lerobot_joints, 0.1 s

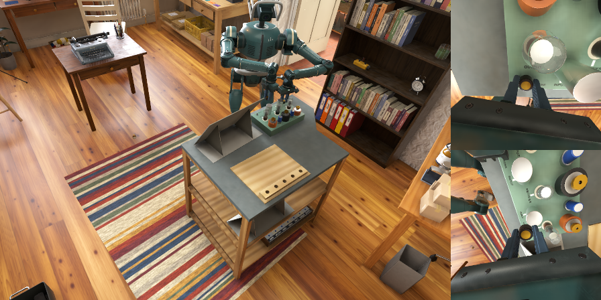R joints 91 6 -86 74 -89 94 125, 487 30 174, -1 0 -100, 84 55 -1, 27. L joints 69 49 -81 120 -105 91 -86, 377 175 71, -1 0 -100, 41 -91 0, 27. Torso joints 359. Base. Camera 2102 -346 1282, -71 5 -70, 2 100 5
{"right_j1.pos": 91.2, "right_j2.pos": 6.0, "right_j3.pos": -86.4, "right_j4.pos": 74.3, "right_j5.pos": -89.2, "right_j6.pos": 93.9, "right_j7.pos": 125.2, "right_grip.pos": 24, "left_j1.pos": 69.3, "left_j2.pos": 48.8, "left_j3.pos": -81.0, "left_j4.pos": 119.8, "left_j5.pos": -104.8, "left_j6.pos": 91.1, "left_j7.pos": -86.0, "left_grip.pos": 24, "t1.pos": 358.9, "forward.pos": 0.0, "left.pos": 0.0, "turn_left.pos": 0.0}

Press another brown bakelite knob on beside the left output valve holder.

{"right_j1.pos": 91.2, "right_j2.pos": 6.1, "right_j3.pos": -86.4, "right_j4.pos": 74.3, "right_j5.pos": -89.2, "right_j6.pos": 93.9, "right_j7.pos": 125.2, "right_grip.pos": 16, "left_j1.pos": 69.3, "left_j2.pos": 48.8, "left_j3.pos": -81.0, "left_j4.pos": 119.8, "left_j5.pos": -104.8, "left_j6.pos": 91.1, "left_j7.pos": -86.1, "left_grip.pos": 16, "t1.pos": 358.8, "forward.pos": 0.0, "left.pos": -0.1, "turn_left.pos": 0.0}
